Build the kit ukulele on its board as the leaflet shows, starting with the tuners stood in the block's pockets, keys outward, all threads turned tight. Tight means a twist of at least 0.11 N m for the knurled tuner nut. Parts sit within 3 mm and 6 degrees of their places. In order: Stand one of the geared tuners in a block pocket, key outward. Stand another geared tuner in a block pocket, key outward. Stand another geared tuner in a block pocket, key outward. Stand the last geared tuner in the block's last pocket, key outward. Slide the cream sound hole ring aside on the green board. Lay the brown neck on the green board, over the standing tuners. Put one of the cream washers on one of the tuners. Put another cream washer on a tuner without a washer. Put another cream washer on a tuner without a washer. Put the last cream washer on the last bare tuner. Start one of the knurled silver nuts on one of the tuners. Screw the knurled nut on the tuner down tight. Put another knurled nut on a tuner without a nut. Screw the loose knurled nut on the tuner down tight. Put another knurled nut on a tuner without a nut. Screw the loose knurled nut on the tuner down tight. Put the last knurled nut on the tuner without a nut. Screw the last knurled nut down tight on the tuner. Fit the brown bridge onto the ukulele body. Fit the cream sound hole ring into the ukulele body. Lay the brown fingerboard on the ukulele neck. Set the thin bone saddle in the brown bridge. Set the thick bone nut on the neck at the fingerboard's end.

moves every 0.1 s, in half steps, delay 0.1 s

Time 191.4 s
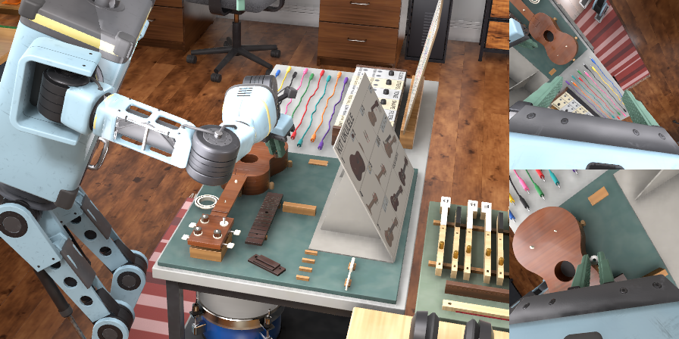C530 R515744699521593530582500443015e480696612 L488668768500600500461500592110e452644828

R448500397e445492398
R449500395e437492402
R449500395e428490406
R450500396e418486409
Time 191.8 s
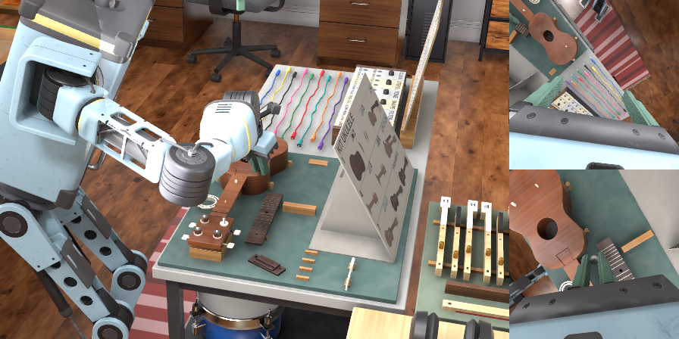C530 R505744676521593530582500443015e469694589 L488668768500600500461500592110e452644828

R449500395e411482414
R449500395e403478418
R450498396e396474428
R453498400e393470438
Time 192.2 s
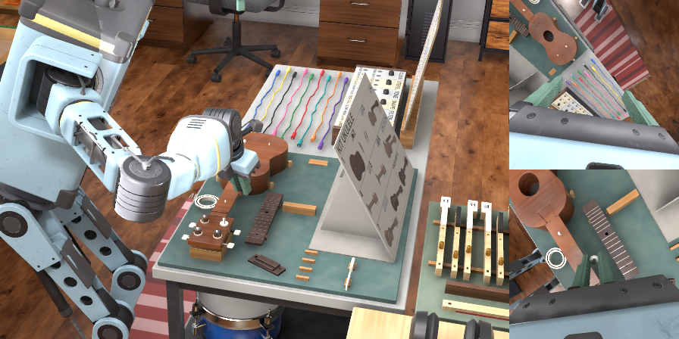C530 R494743653521593531582500443015e450690570 L488668768500600500461500592110e452644828

R454500409
R468500432
R481498456
R491500480
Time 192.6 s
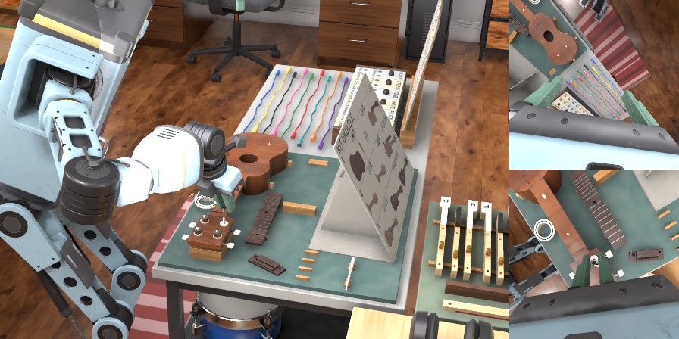C530 R486743635521593531582501443015e429684558 L488668768500600500461500592110e452644828

hold
hold
R500508500
R498516499
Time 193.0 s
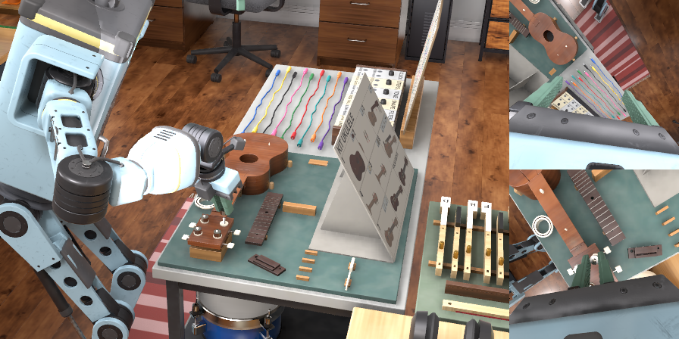C530 R485743634520593530582501443015e426683557 L488668768500600500461500592110e452644828

R500514500
R502508501
R500506500
R500506500
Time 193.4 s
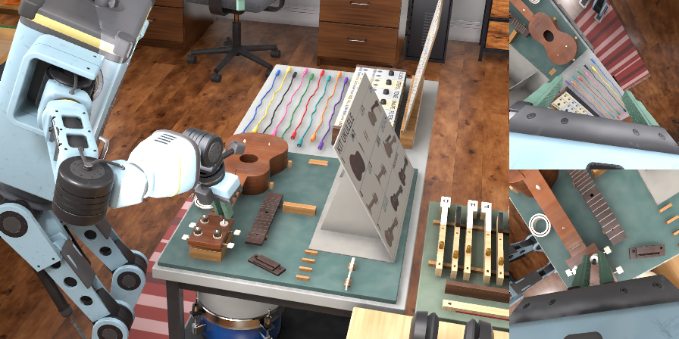C530 R485746634520593530582501443015e426684558 L488668768500600500461500592110e452644828

hold
hold
hold
R500504500
R500510500
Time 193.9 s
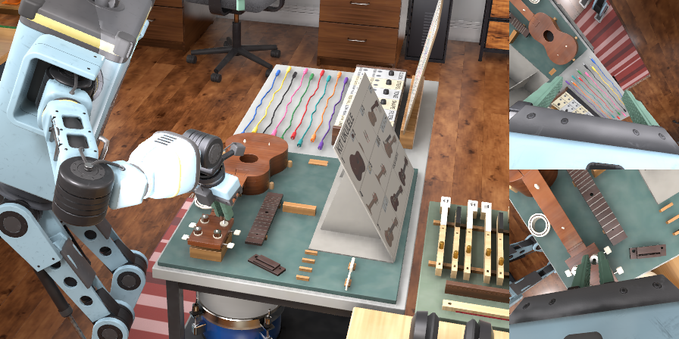C530 R485746634520593530582501443015e426684558 L488668768500600500461500592110e452644828

R500512500
R500510500
R500506500
hold
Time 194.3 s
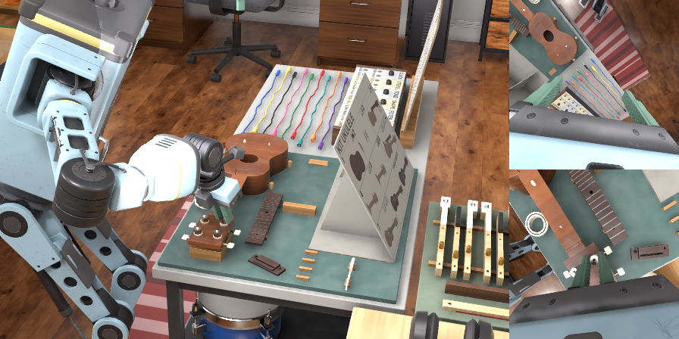C530 R485749634520593531582501443015e426685558 L488668768500600500461500592110e452644828

hold
R500502500500500500511
hold
hold
hold
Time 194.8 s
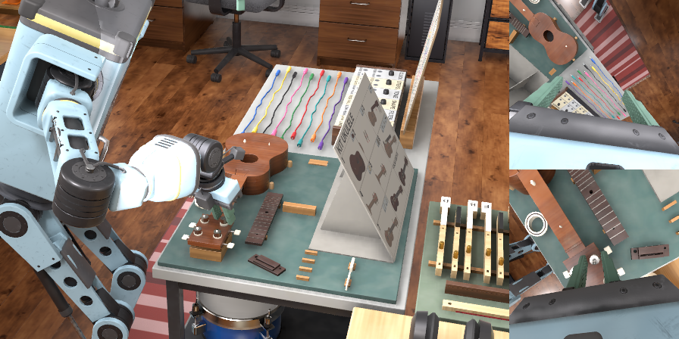C530 R485749634520593531582501443026e426685558 L488668768500600500461500592110e452644828

R500500500496480502500
R498500499488446504500
R498500499485420505500
R498500499481402504500e555500519
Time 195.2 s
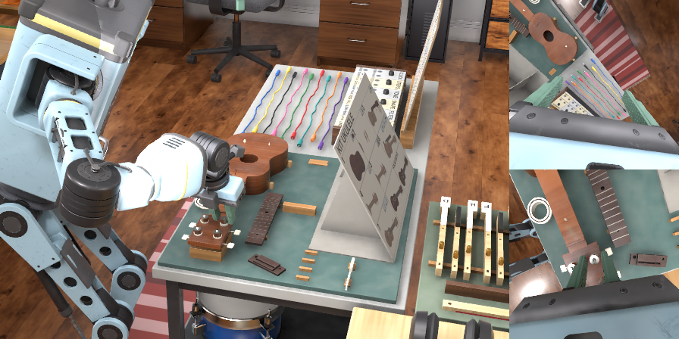C530 R485749634511595530594500467026e429685559 L488668768500600500461500592110e452644828

R498502499478392500500
R498502499479388496500
R497502498478390493500
R499500497482390488500e540494519
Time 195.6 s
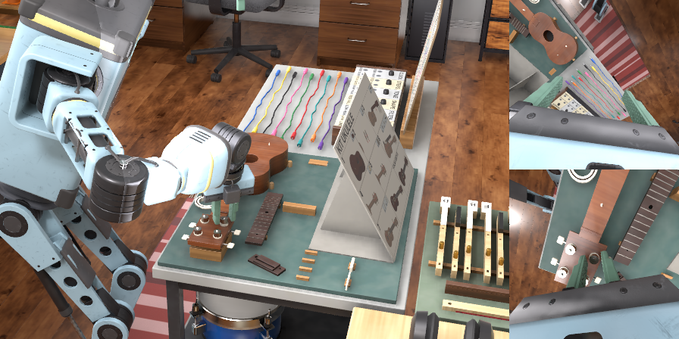C530 R484749633492598516590500544026e440686564 L488668768500600500461500592110e452643828

R501502498484388485500
R501502498489390483500
R500502500494390487500
R498500499498388492500
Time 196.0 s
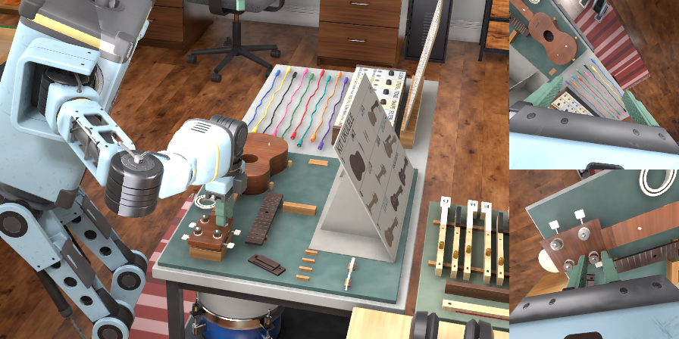C530 R484749633497600501527500596026e447686567 L488668768500600500461500592110e452644828

R500500500499388497500e503490499
R500500500500390500500
R500500500500396500500
R500500500500436500500
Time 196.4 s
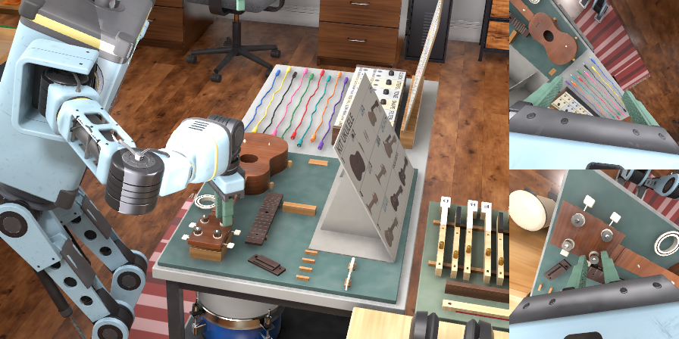C530 R484749633499600500448500585026e447684567 L488668768500600500461500592110e452644828

R500500500500476500500
hold
hold
R500500500500502500474
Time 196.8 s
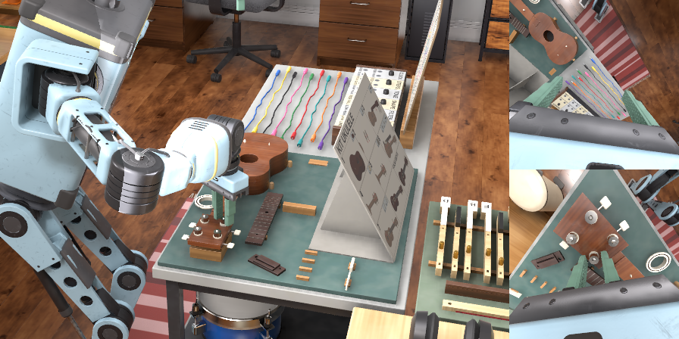C530 R484749633499600500432500573026e447684567 L488668768500600500461500592110e452644828

hold
hold
hold
R500500500500508500500
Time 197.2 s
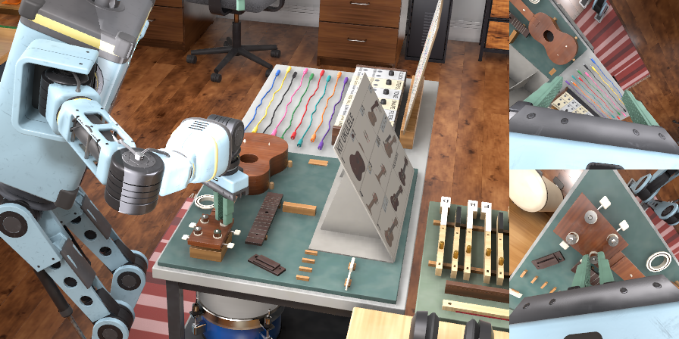C530 R484749633499600500432500574015e447684567 L488668768500600500461500592110e452644828

R500504500500548500500
R500506500500592500500
R500506500500612500500e501504503
R500506500500616500500
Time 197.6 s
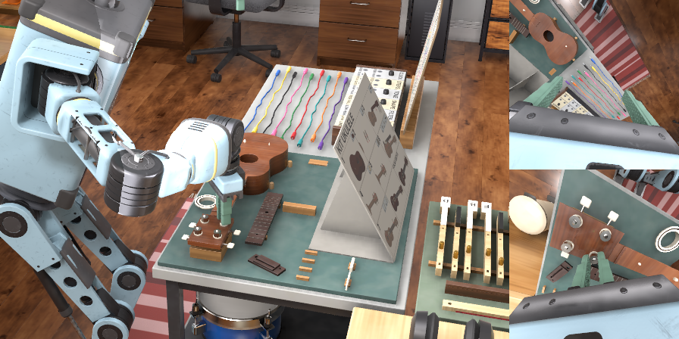C530 R484749633499600500472500596015e447685567 L488668768500600500461500592110e452644828

R500506500500616500500
R500506500500618500500
R500506500500618500500e500506500
R501506498500616500500
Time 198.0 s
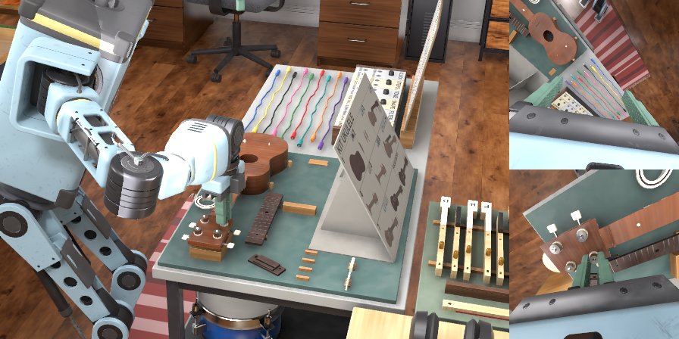C530 R484749633499600499555501584015e446687567 L488668768500600500461500592110e452644828

R501506498500618500500
R501506498500618500500
R500506500500618500500e497506501
R500506500500616500500
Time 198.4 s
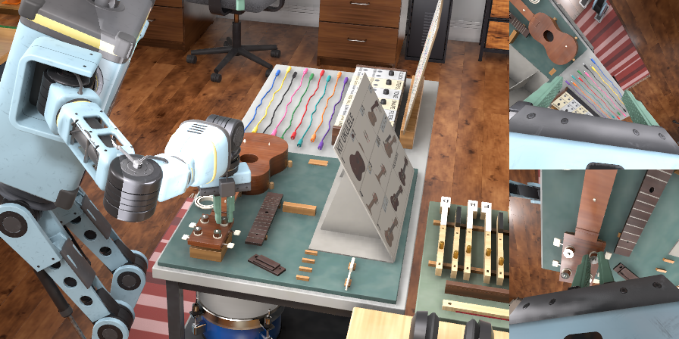C530 R484749633499600499599501512015e446688567 L488668768500600500461500592110e452644828

R500506500500616500500
R501506498500616500500
R500506500500616500500e498506499
R500506500500618500500
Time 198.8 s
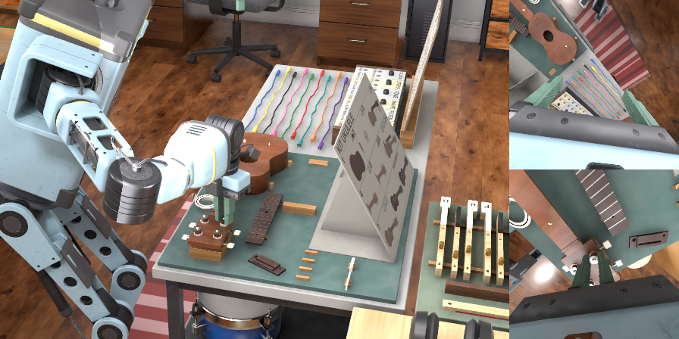C530 R484750633499600499574500433015e446690567 L488668768500600500461500592110e452643828

R500506500500618500500
R500506500502616501500
R500506500502616501500e497506501
R500506500500616500500
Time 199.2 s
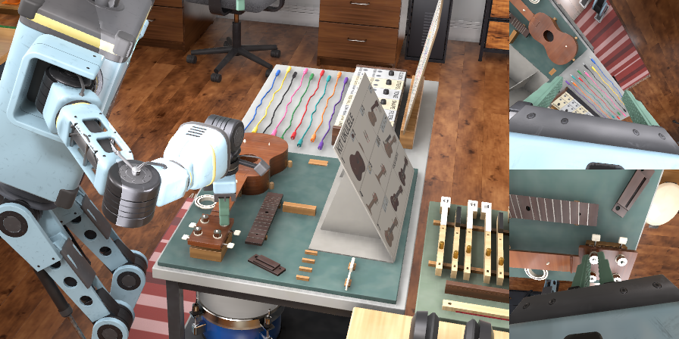C530 R484750633499600500496500400015e445691567 L488668768500600500461500592110e452643828

R500506500500618500500
R500506500500618500500
R500506500500618500500e499508502
R500506500500616500500
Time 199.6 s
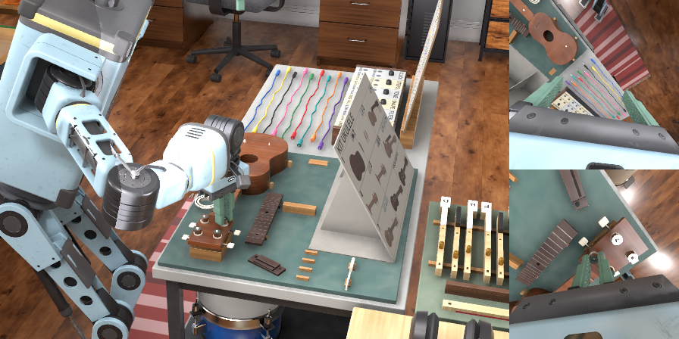C530 R484750633499600499421499439015e445693567 L488668768500600500461500592110e452643828

R500506500500618500500
R500506500500608500500
R500506500500570500500
hold
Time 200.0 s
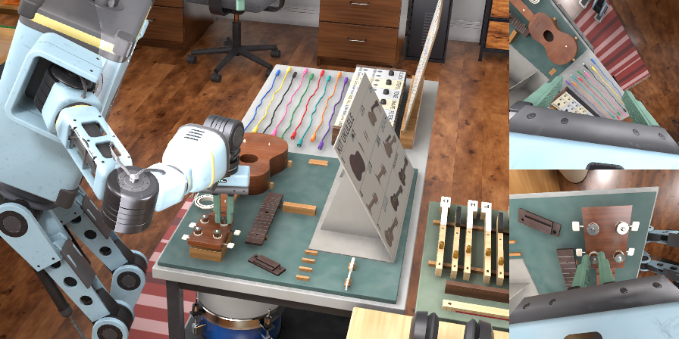C530 R484750633499600499401500514015e444695568 L488668768500600500461500592110e452643828

hold
hold
R500504500500500500511
R500500500500492500500
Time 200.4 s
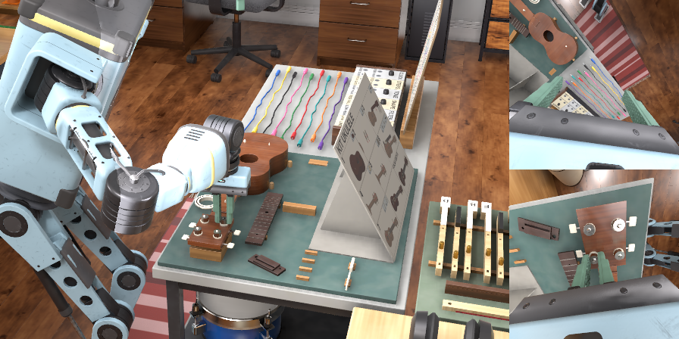C530 R484750633499600499402500518015e444695568 L488668768500600500461500592110e452643828

R502500501500452500500e504490498
R502498501500408500500
R500498500500386500500
R500500500500380500500
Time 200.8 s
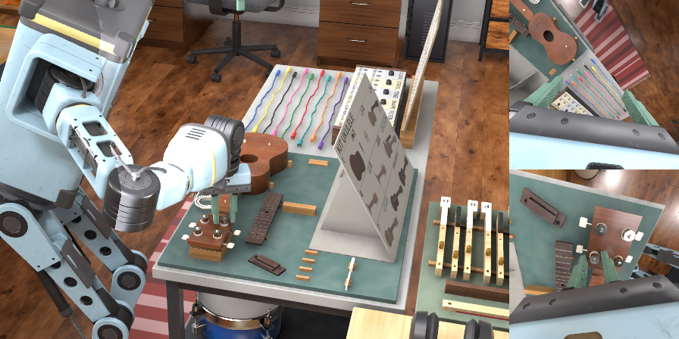C530 R485750633499600499404499473026e445694568 L488668768500600500461500592110e452644828

R500500500500382500500e500488496
R500500500500382500500
R500500500500382500500
R500500500500382500500
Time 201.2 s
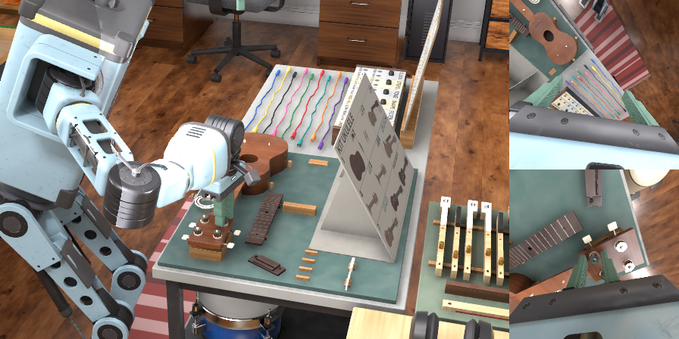C530 R484750633499600499461499408026e445692567 L488668768500600500461500592110e452644828

R500500500500382500500e503490499
R498502499500382500500
R500500500500382500500
R500500500500382500500
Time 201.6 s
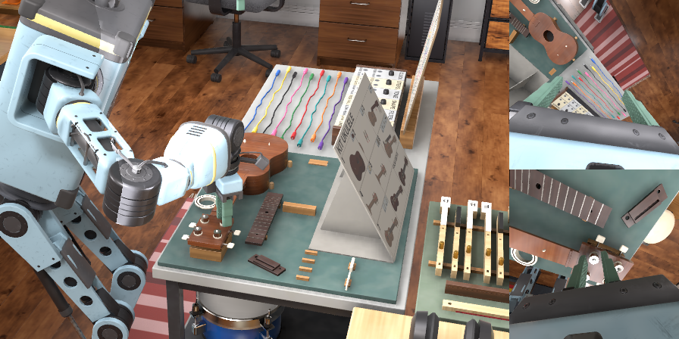C530 R484750633499600499546500411026e446690567 L488668768500600500461500592110e452644828

R500500500500382500500e503488499
R500500500500382500500
R500500500500382500500
R500500500500380500500
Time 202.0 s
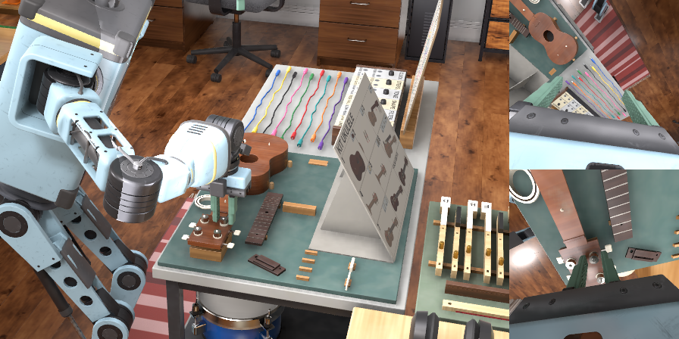C530 R484750633499600499598500479026e446689567 L488668768500600500461500592110e452643828

R500500500500380500500
R500500500500382500500e503488499
R500500500500382500500
R500500500500382500500
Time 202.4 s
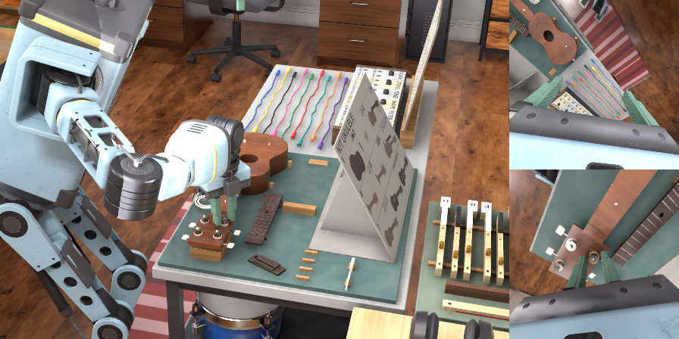C530 R484750633500600499577501563026e446687567 L488668768500600500461500592110e452644828

R500500500500382500500
R500500500500382500500e503490499
R500500500500384500500
R500500500500384500500
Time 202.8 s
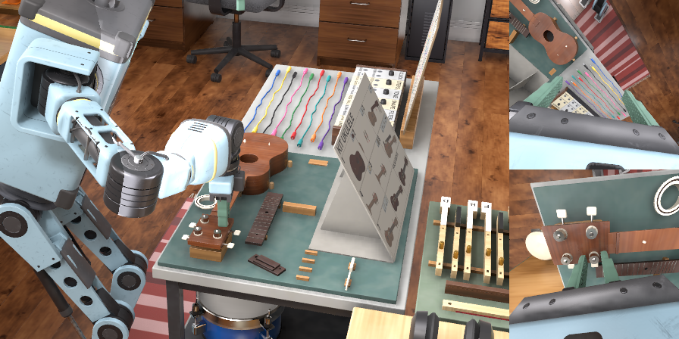C530 R485750633500600500500500600026e446686567 L488668768500600500461500592110e452644828

R500500500500382500500
R500500500500388500500e503490502
R500500500498430499500
hold
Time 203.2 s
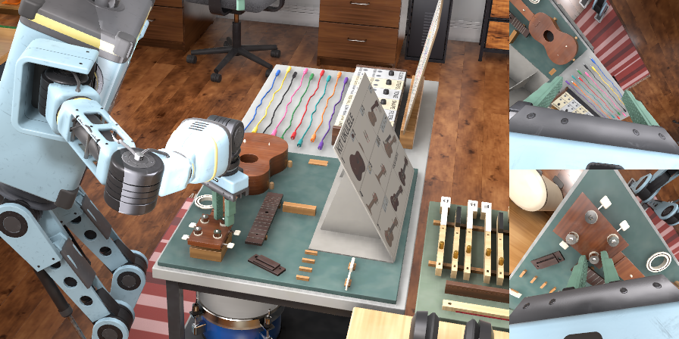C530 R484749633499600500427500568026e447684567 L488668768500600500461500592110e452644828

R500500500500496500500
R500500500
hold
R500500500500502500474
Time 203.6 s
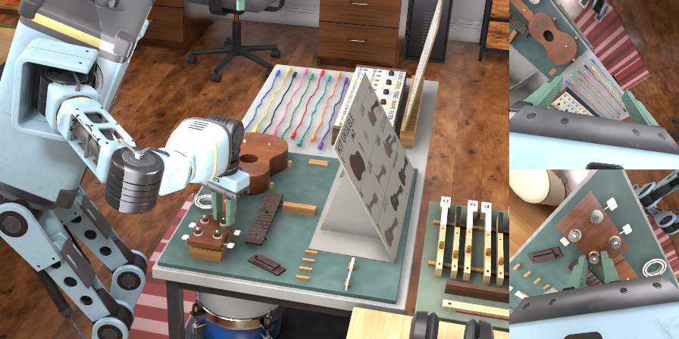C530 R484750633500600500424500565026e447684567 L488668768500600500461500592110e452643828

hold
hold
hold
R500500500500508500500
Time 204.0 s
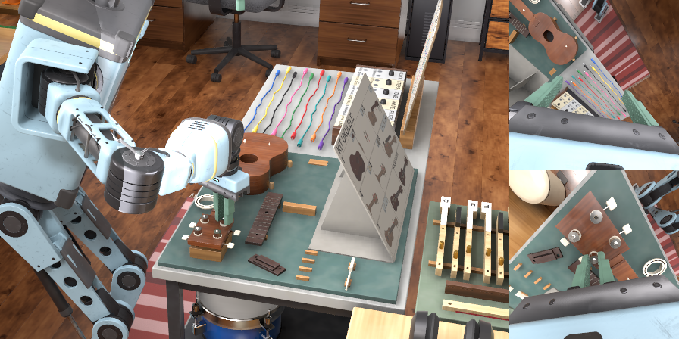C530 R484750633500600500424500565016e447684567 L488668768500600500461500592110e452643828

R500502500500548500500
R500506500500592500500
R500506500500614500500
R500506500502618501500e498504499
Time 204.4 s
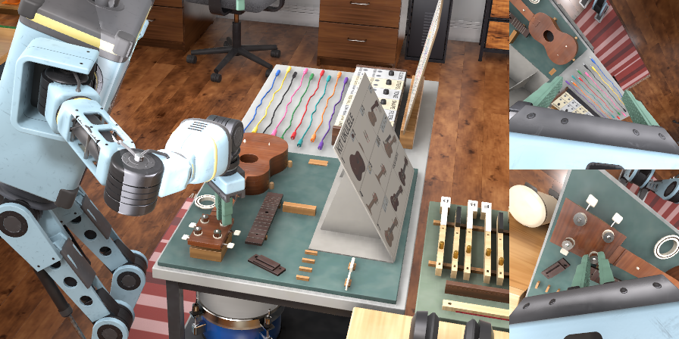C530 R484750633500600499462501592016e447685567 L488668768500600500461500592110e452643828

R500506500502618501500
R500506500500620500500
R500506500500618500500
R500506500502620501500
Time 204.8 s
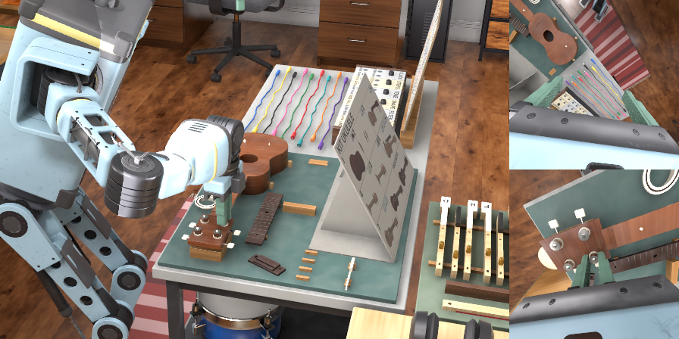C530 R484750633500600499547501588016e447686567 L488668768500600500461500592110e452644828

R500506500502620501500e497504498
R500506500500620500500
R500506500500618500500
R500506500500618500500
